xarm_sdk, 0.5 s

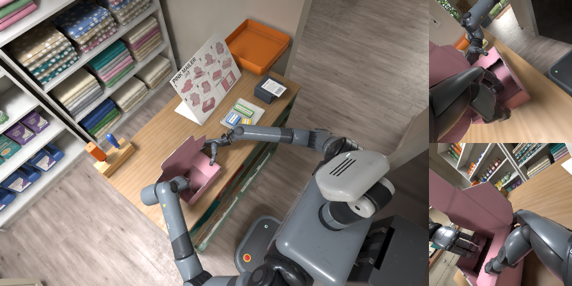R 559 -61 926, -16 97 -20, 98 12 -18, 91, tips 18 -6 123, 28 96 126, 6 107 124, -18 107 121. L 535 116 914, 2 5 -100, 6 100 5, 44, tips 17 -16 123, 26 -77 124, 6 -77 125, -15 -77 121. Base. Camera 181 250 1970, 32 -35 -88, -80 -59 -6
right.set_servo_cartesian([558.7, -61.1, 926.3, -139.1, -74.3, 57.4])
right.set_gripper_position(809)
right.move_thumb(17.9, -6.1, 122.9)
right.move_index(28.1, 96.2, 126.0)
right.move_middle(5.6, 107.3, 124.4)
right.move_ring(-18.0, 107.4, 121.0)
left.set_servo_cartesian([534.9, 116.5, 914.1, 177.0, 1.2, 176.3])
left.set_gripper_position(392)
left.move_thumb(16.8, -16.2, 123.4)
left.move_index(26.3, -76.9, 124.5)
left.move_middle(5.6, -77.2, 124.6)
left.move_ring(-15.3, -77.1, 121.2)
base.move(0.0, 0.0, 0.0)

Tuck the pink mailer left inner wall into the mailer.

right.set_servo_cartesian([558.2, -62.7, 918.3, -142.9, -74.6, 61.2])
right.move_thumb(5.9, -5.8, 120.8)
right.move_index(28.1, 96.8, 125.5)
right.move_middle(5.6, 107.4, 124.5)
right.move_ring(-18.0, 107.2, 121.1)
left.set_servo_cartesian([536.0, 116.5, 913.0, 176.9, 1.0, 176.3])
left.set_gripper_position(383)
left.move_thumb(16.9, -16.0, 123.4)
left.move_index(26.4, -77.5, 124.5)
left.move_middle(5.6, -76.2, 124.2)
left.move_ring(-15.2, -78.0, 121.0)
